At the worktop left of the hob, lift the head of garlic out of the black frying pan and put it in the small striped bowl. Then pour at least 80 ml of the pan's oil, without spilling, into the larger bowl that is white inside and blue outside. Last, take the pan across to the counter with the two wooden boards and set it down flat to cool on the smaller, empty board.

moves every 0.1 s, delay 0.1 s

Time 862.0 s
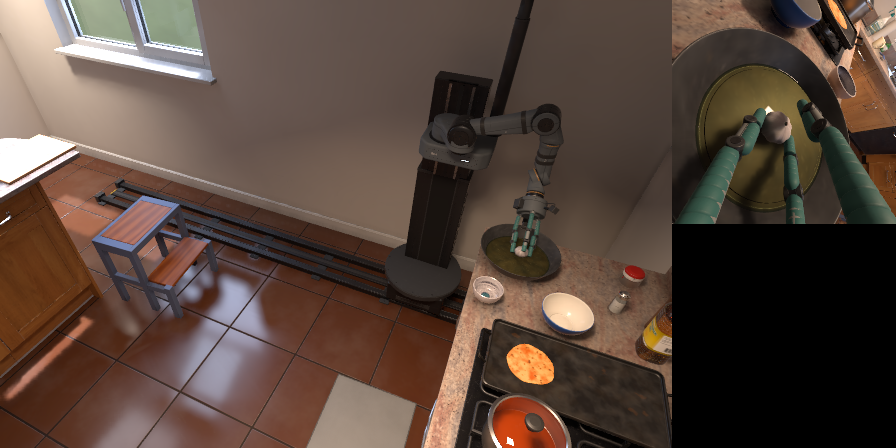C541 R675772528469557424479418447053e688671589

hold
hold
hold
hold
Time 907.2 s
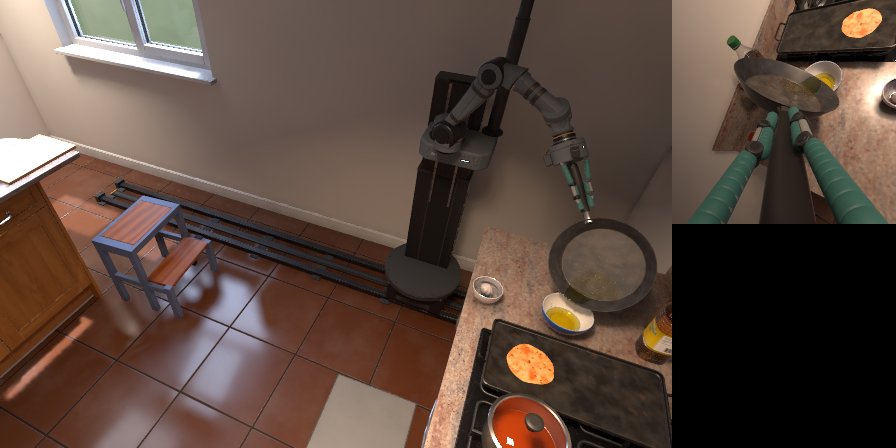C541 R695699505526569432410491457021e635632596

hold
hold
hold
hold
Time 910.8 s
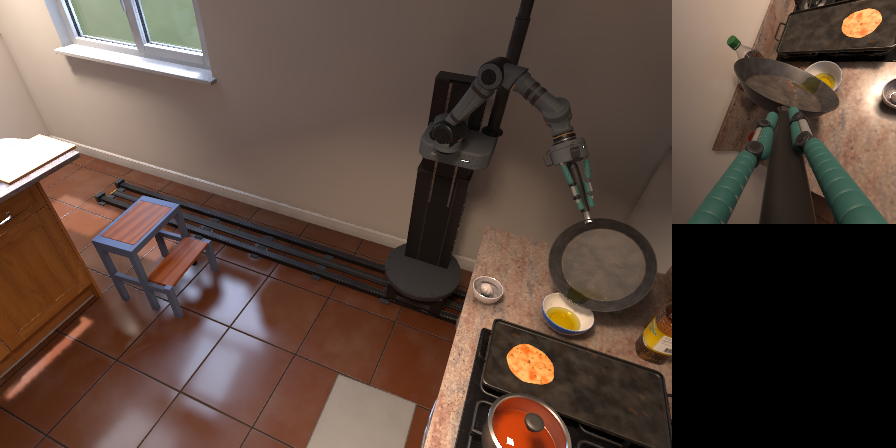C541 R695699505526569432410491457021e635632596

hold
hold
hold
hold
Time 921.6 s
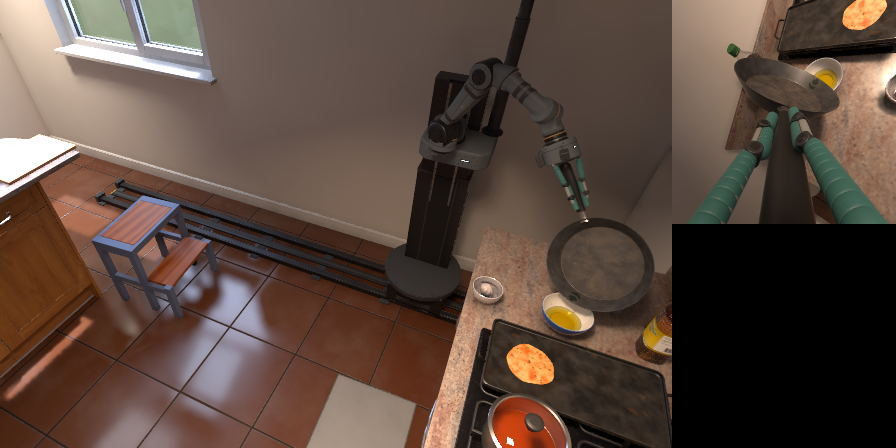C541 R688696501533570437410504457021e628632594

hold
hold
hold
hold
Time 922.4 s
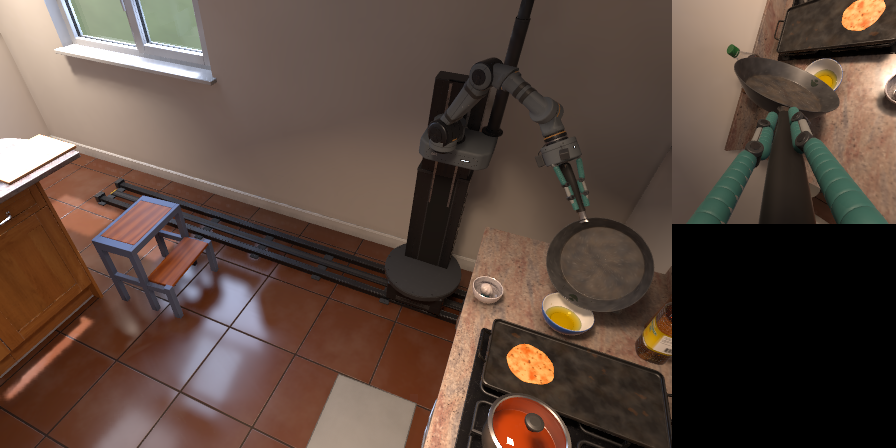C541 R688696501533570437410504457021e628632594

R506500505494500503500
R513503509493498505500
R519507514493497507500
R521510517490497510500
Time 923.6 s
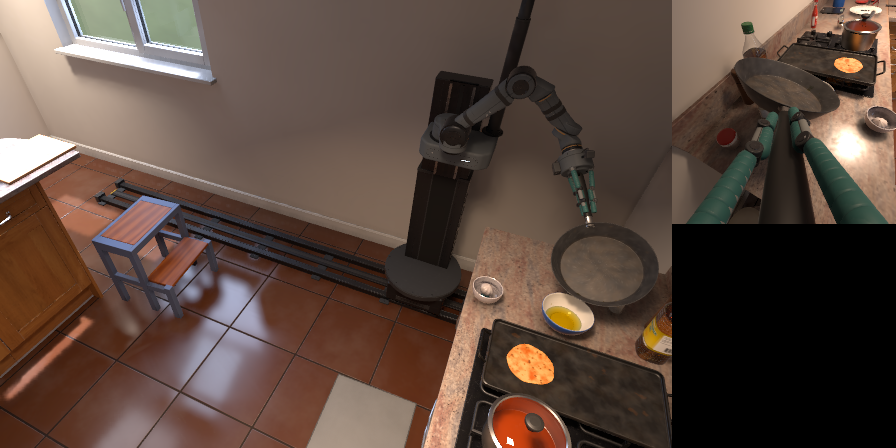C541 R708716517505549413424445465021e660641599

R474518488486501514500
R468517484486501513500e503521489
R467516484487501513500
R470514487488501512500
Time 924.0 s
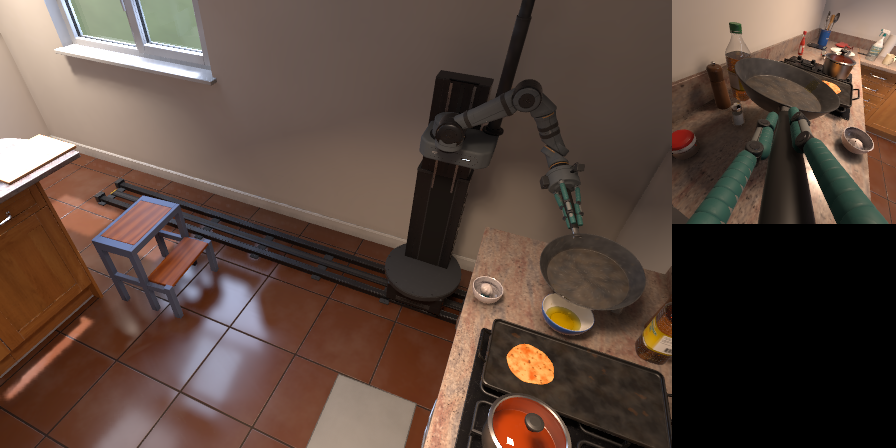C541 R697725511496532405438425477021e667652596

R476513489490500510500
R484507492492500507500
R487503495493501505500
R493499499
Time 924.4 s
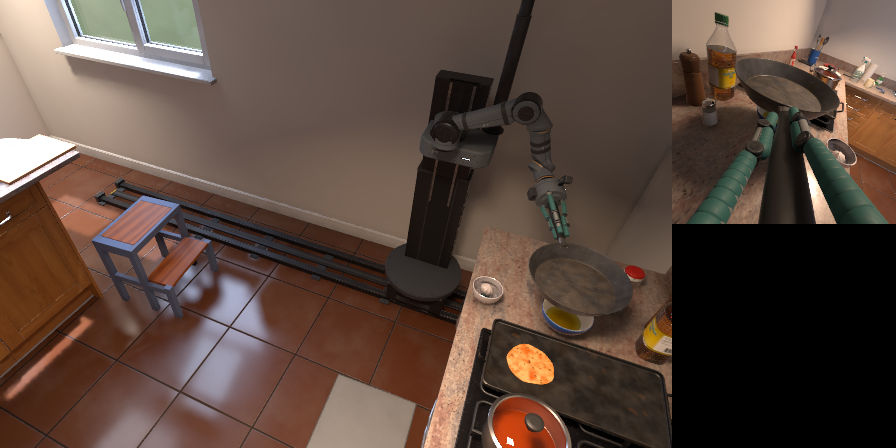C541 R687731506492523403448416484021e668661591

hold
R501497501495500501500
hold
hold
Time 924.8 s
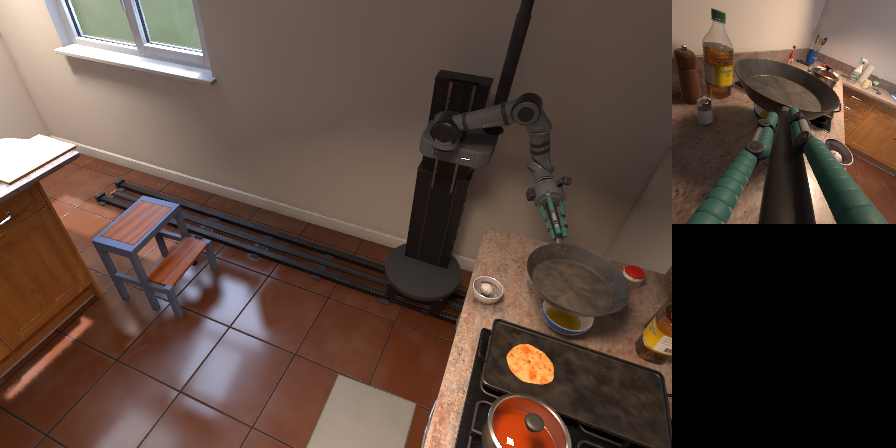C541 R686731506492523403449415485021e668661590

hold
R500497501
B500497499
B500492496
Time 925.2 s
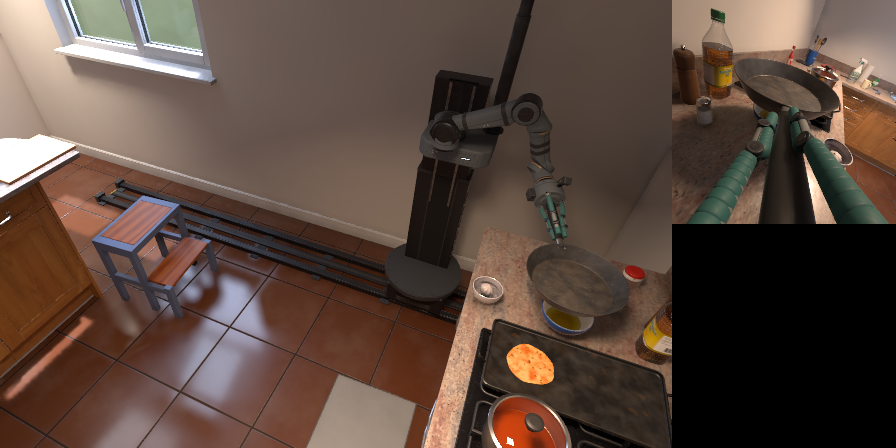C541 R686732506491523403449415485021e669662590

B500486494
B500480491
B501474489
B502469486
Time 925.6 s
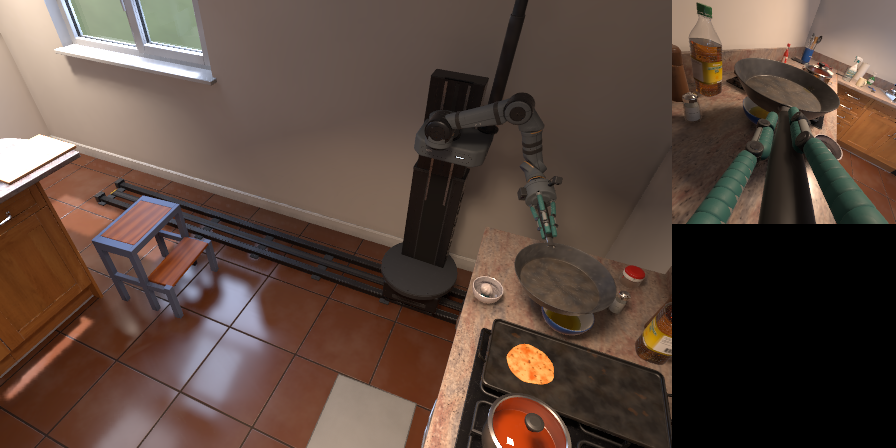C541 R676732508489523403449415486021e662662592

R499496501495500501500 B501464484
R499496501 B501459482
B503454481
B505450478
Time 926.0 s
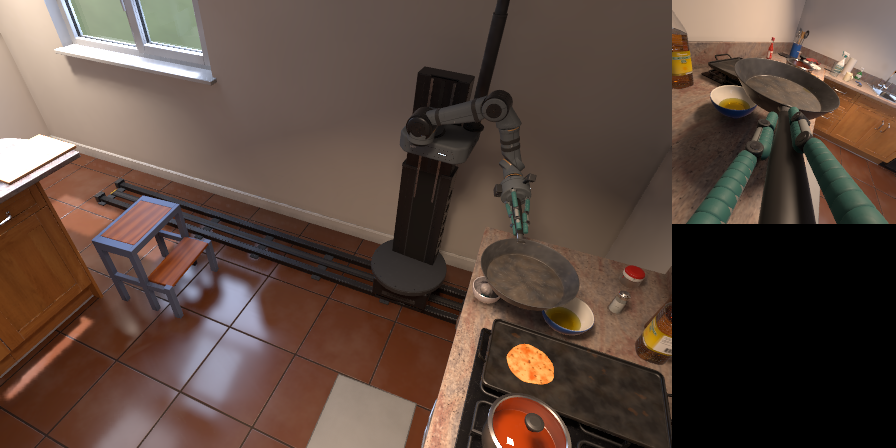C541 R653731513484523404449415488021e644662597

R497497500495500501500 B506446476
B506442475
B508439474
B510437472
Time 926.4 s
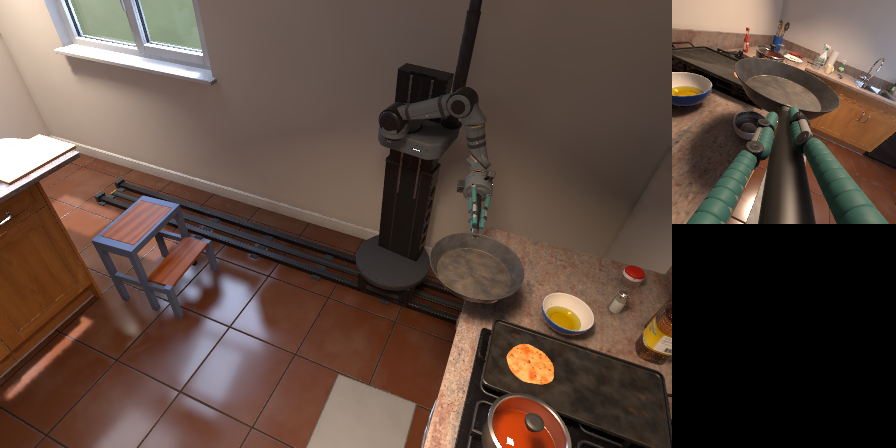C541 R617732520478523405448415492021e616662604

B511434471
B513432471
B516431470
B517431469
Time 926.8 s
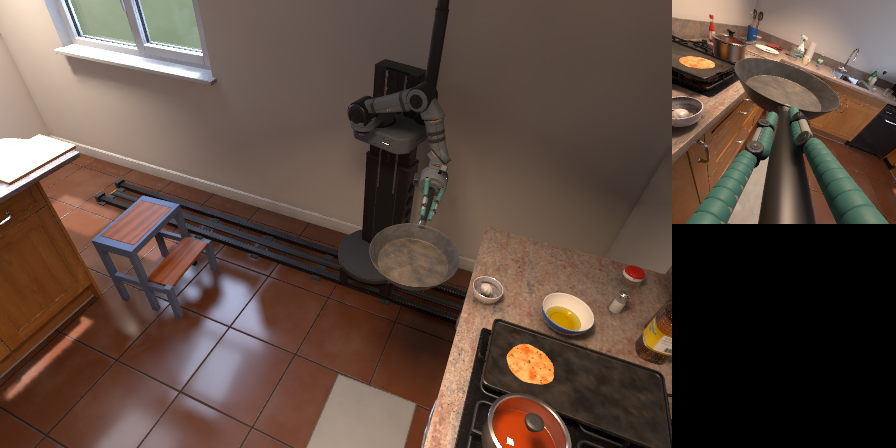C541 R574732530469523408448415497021e581662615

B518431469
B521431470
B522432470
B523434470
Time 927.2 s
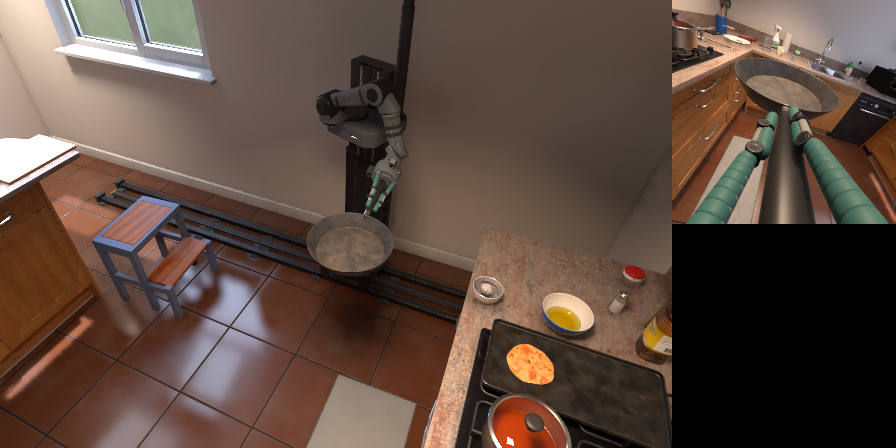C541 R528731542460522411448415502021e544662626

B524436470
B524440472
B525443473
B525446474
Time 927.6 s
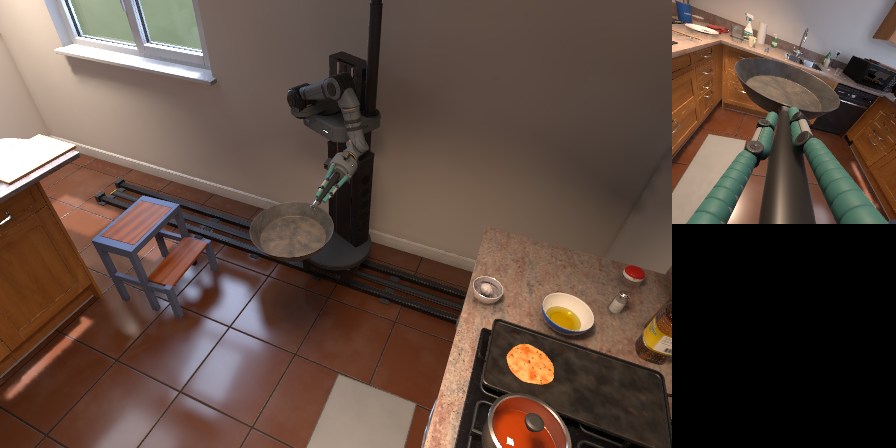C541 R485731556452522415448415507021e508662638

B525448475
B524453478
B522458480
B520463481
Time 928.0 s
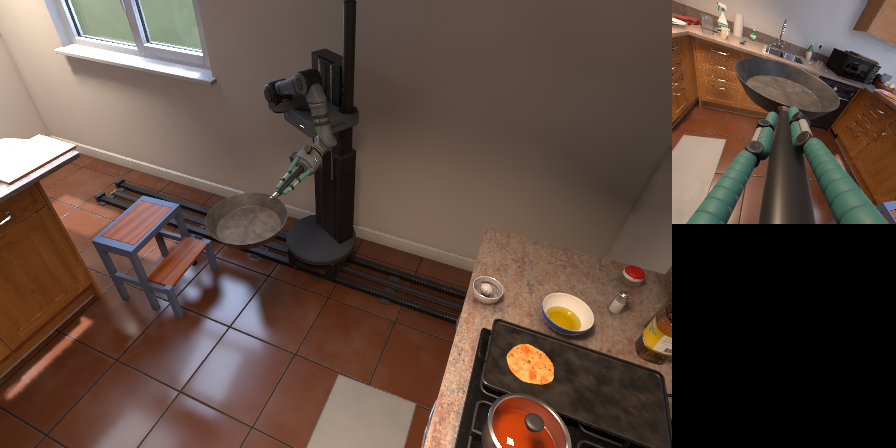C541 R449731568446523419448415511021e478662649

B519467482
B517472485
B515475488
B512480490
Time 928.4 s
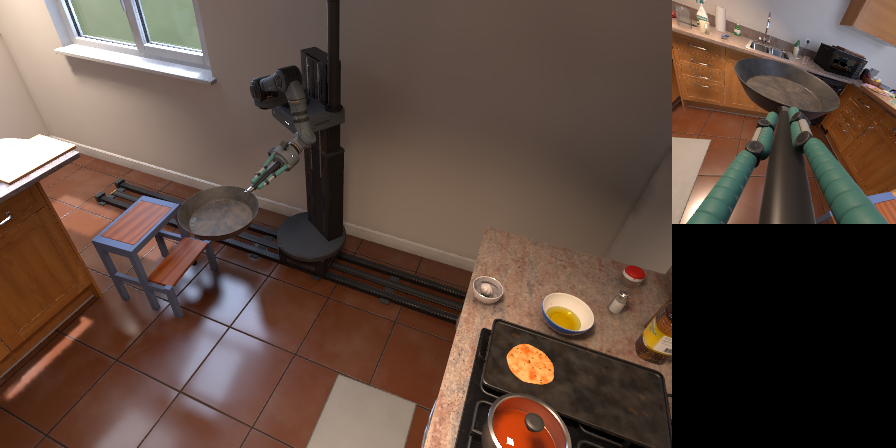C541 R426731576442523422449415513021e458662656

B510486492
B506491495
B503495498
B502497499
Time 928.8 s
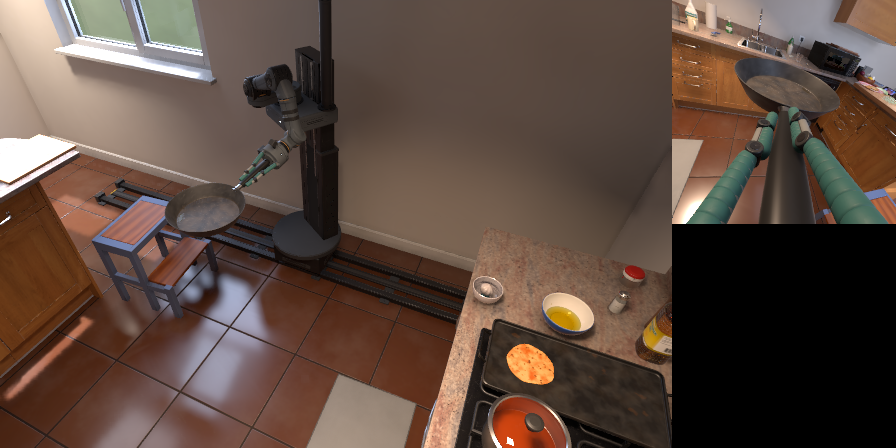C541 R417732579441523423449415514021e448662660

B503495497
B506491495
B510485492
B513480489
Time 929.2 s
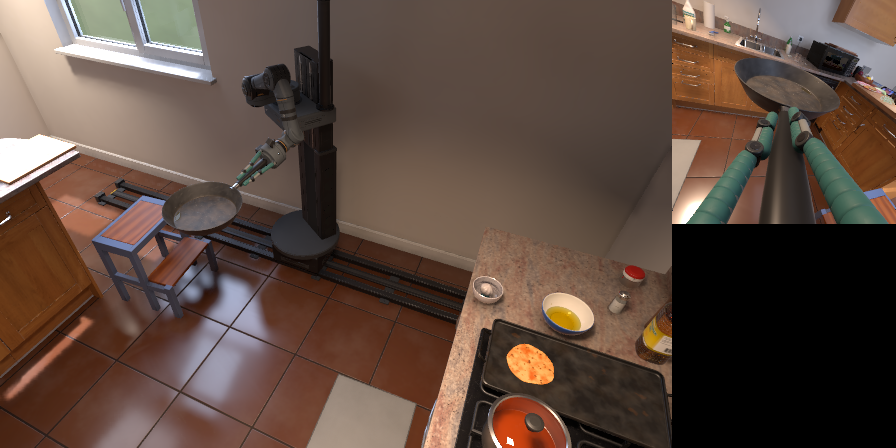C541 R413731581440522423450415514021e445662661

B516476486
B520472484
B523468482
B526465481
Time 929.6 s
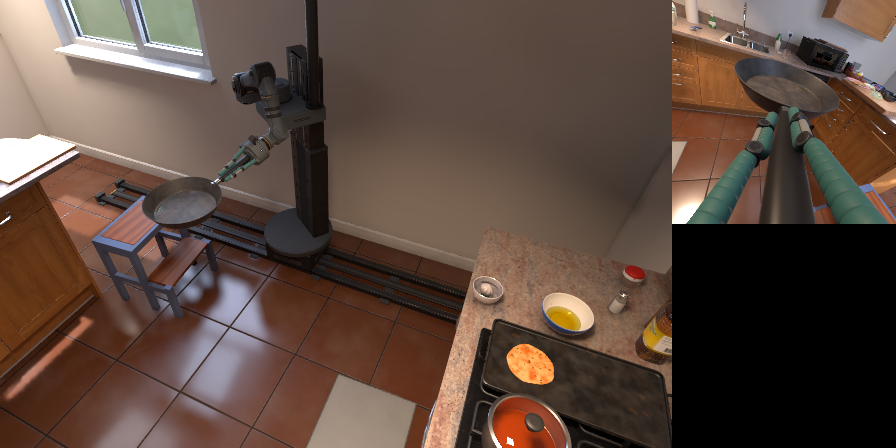C541 R392731589436522426450415517021e430662667

B529461479
B532458476
B536456474
B539454473
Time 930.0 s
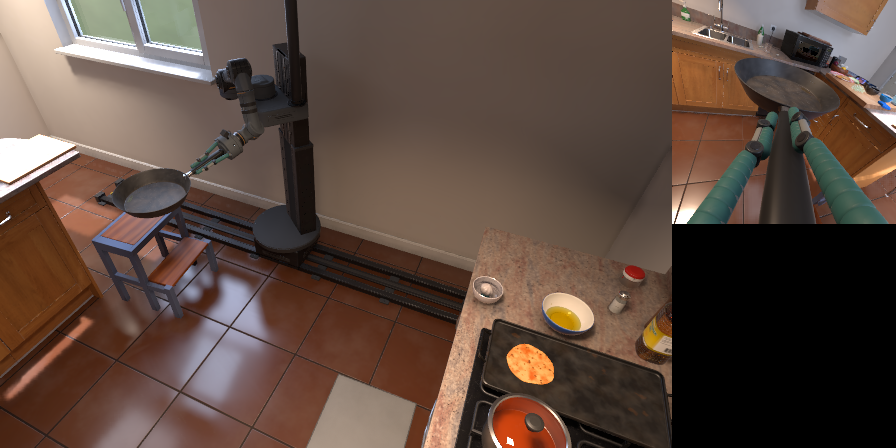C541 R361731602431522431452415520021e405662676

B542452472
B545451470
B548450469
B549451469
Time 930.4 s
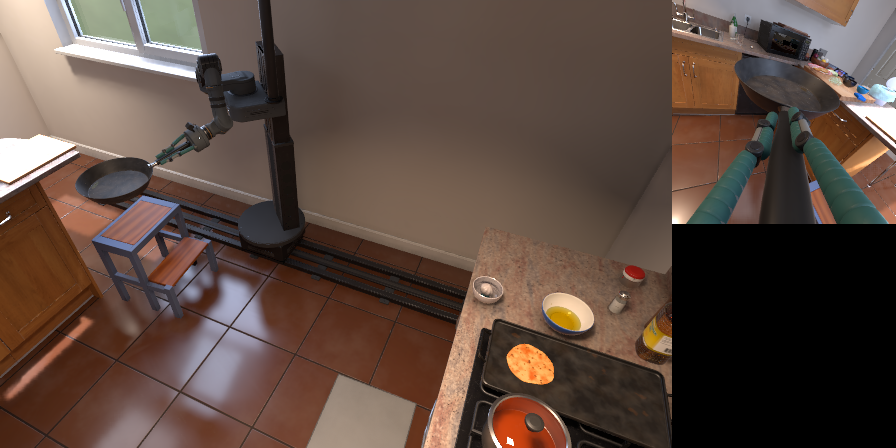C541 R320731620425522437454415524021e371662690

B551451469
B553452468
B555453468
B555455468
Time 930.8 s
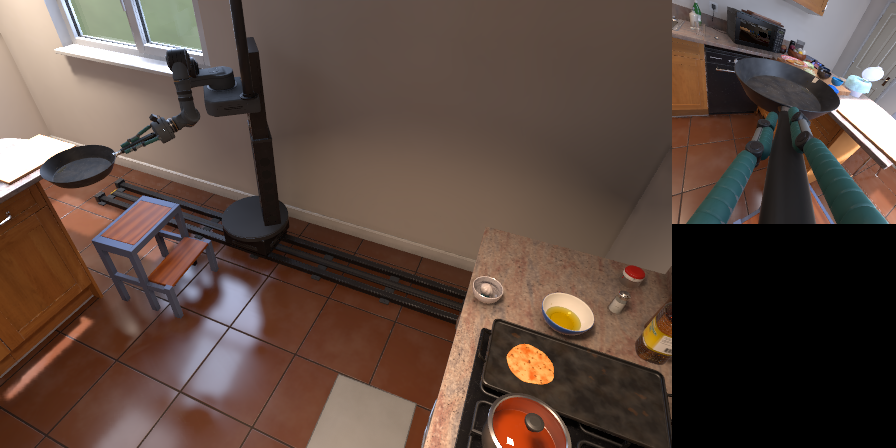C541 R276731641420522445456415529021e335662706

B555457469
B556459469
B555462470
B554464471
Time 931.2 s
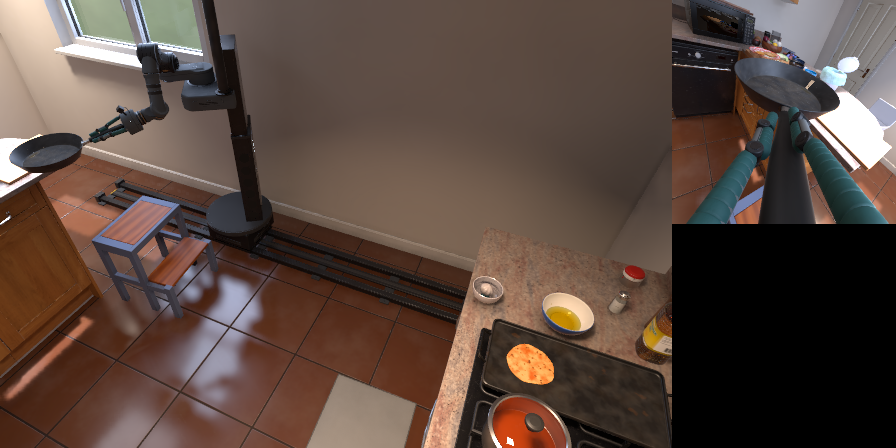C541 R234731664415522453459415533021e298662723

B551468473
B549470474
B546473476
B543477478
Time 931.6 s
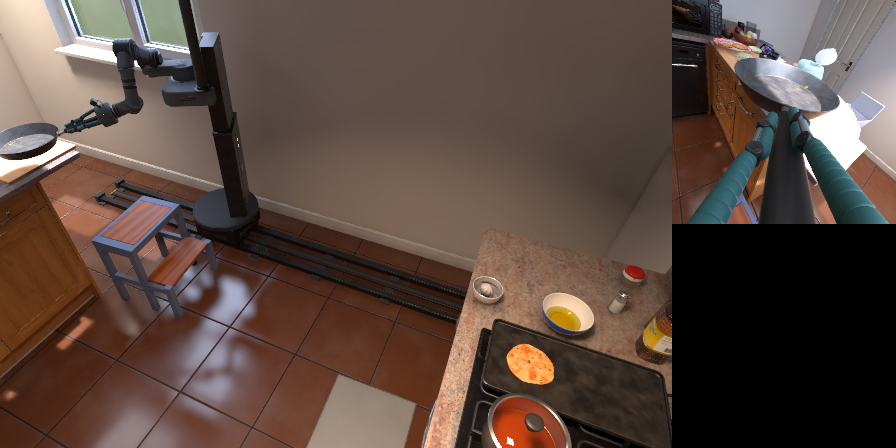C541 R198731684411523460462415536021e267662739

B540479479
B536482481
B533485484
B527487486
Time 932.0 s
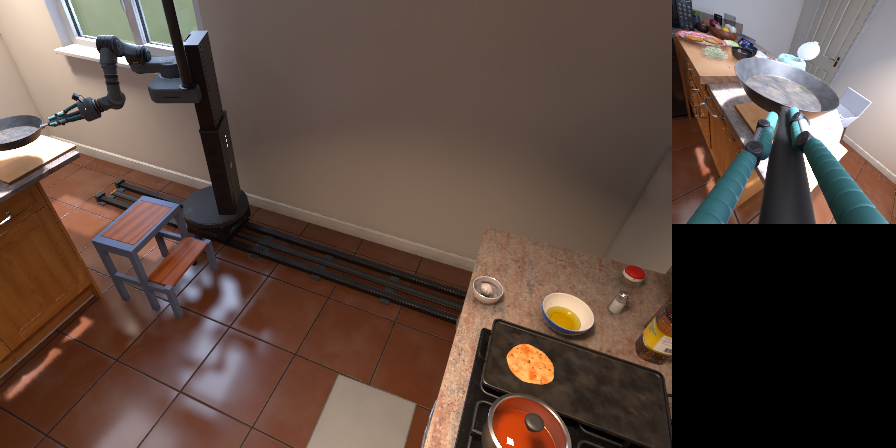C541 R172731700409523466464415539021e243662750

B523489488
B518492491
B513495494
B507497497
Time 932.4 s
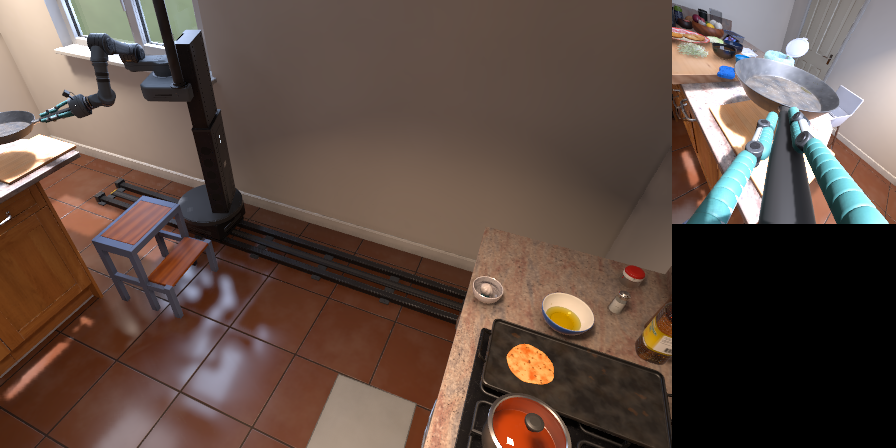C541 R159731708408523469466415540021e230662757

hold
hold
hold
hold
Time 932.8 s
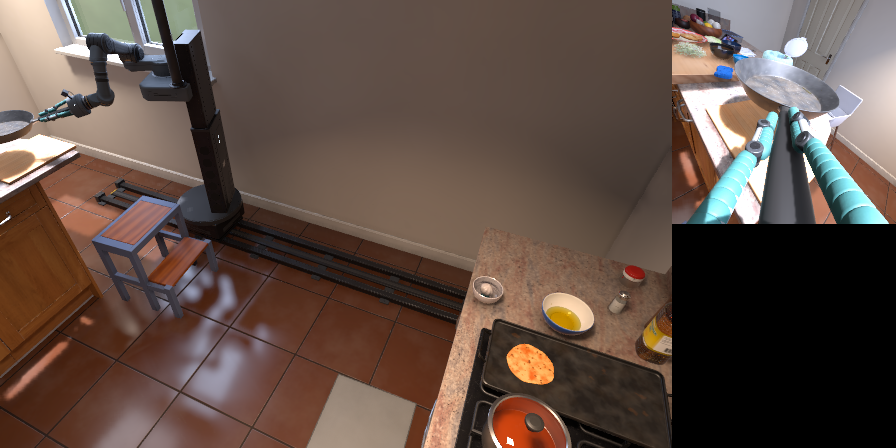C541 R158731709408522469466415540021e228662758

R500497501499500505500
hold
hold
hold
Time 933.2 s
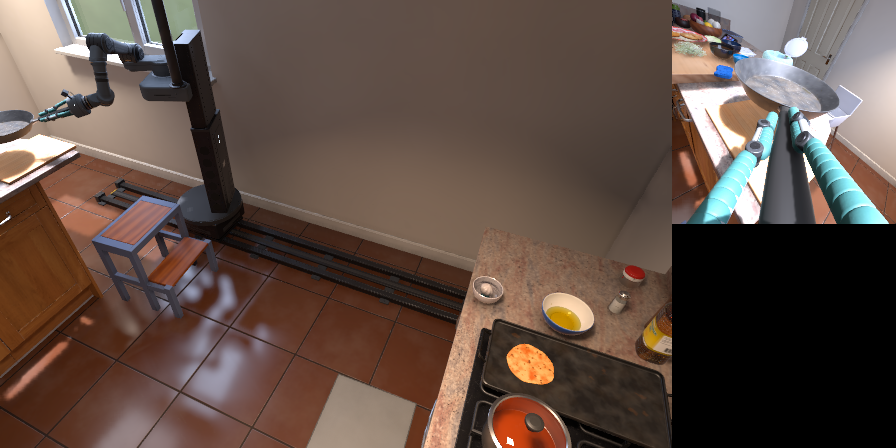C541 R158731709408522469466415540021e228661758

hold
hold
R501498501
hold
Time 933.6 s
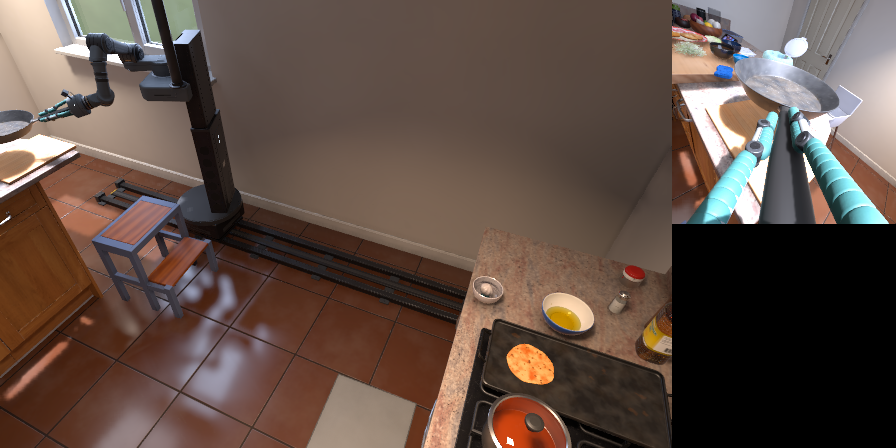C541 R158731709408522469466415540021e228661758

hold
hold
hold
hold
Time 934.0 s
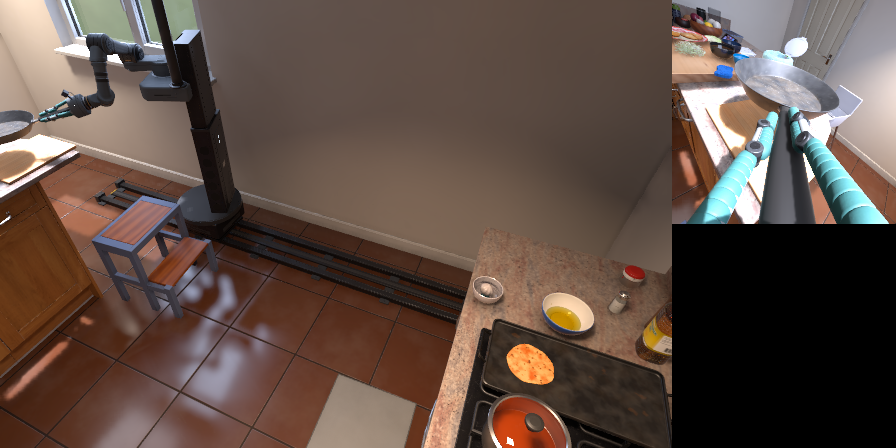C541 R158732709408522469466415539021e228662758

hold
hold
hold
hold
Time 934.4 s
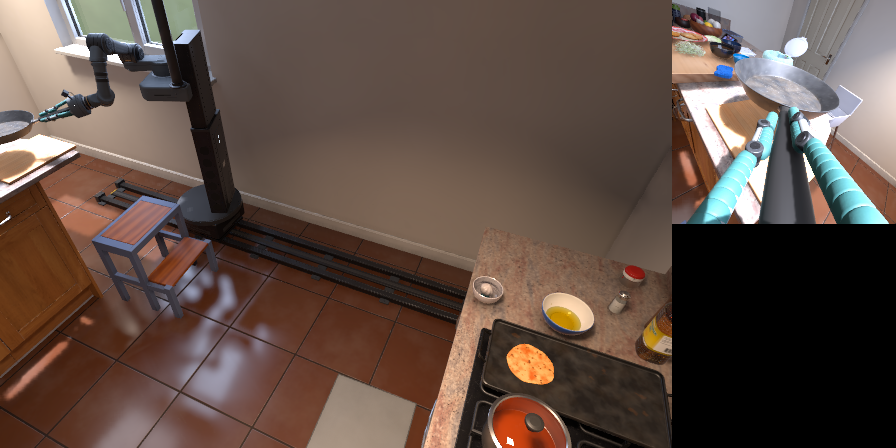C541 R158732709408522469466415539021e228662758

R502503501
R504510501
R507519501
R509526501
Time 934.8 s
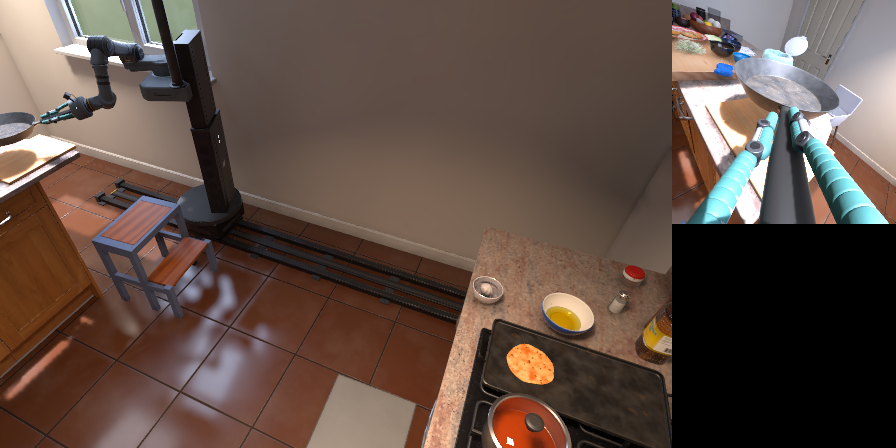C541 R159736709407522469467415540021e229664757

R510532502
R510536502
R510536502
R509532502499499503500
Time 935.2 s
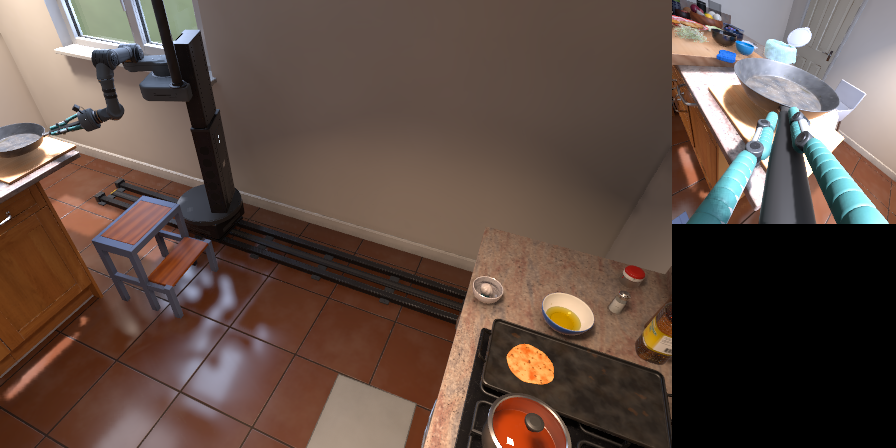C541 R163752710407522469467414540021e232677750

R507527502
R504519502
R502512501499500503500
R501507501
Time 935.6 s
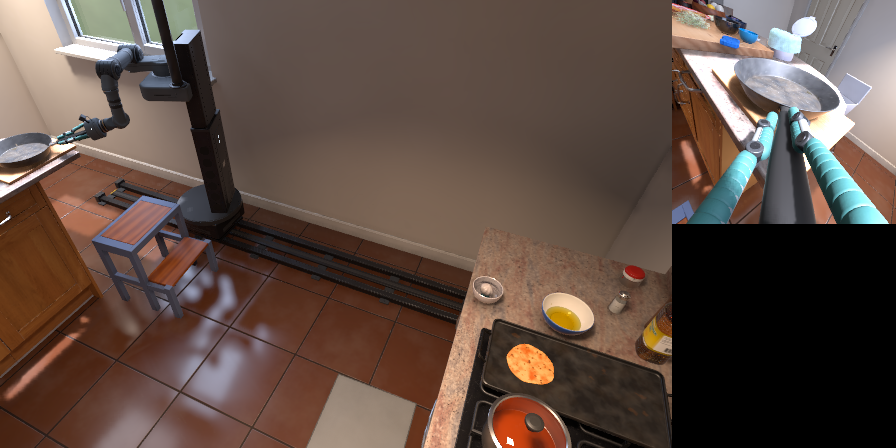C541 R165764710408523469466415540021e234688747

R501504501
hold
hold
hold
